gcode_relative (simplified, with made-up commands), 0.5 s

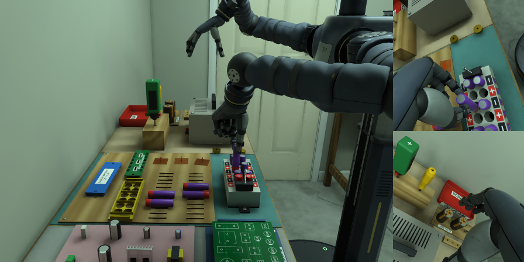R 485 -156 287, 0 0 -100, 100 0 0, 96, tips 15 -12 123, 21 106 124, 4 106 125, -13 107 122, -28 104 102. L 387 272 106, -8 15 -98, -32 93 17, 5, tips 15 -32 124, 16 -61 126, 7 -44 68, -10 -42 60, -21 -40 55. Base. Camera 443 1026 430, 6 -93 -35, -100 -6 1

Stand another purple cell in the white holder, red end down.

T2 G91 G1 X-0.2 Y-4.1 Z-5.0 A-1.6 B0.4 C0.0 S0.0
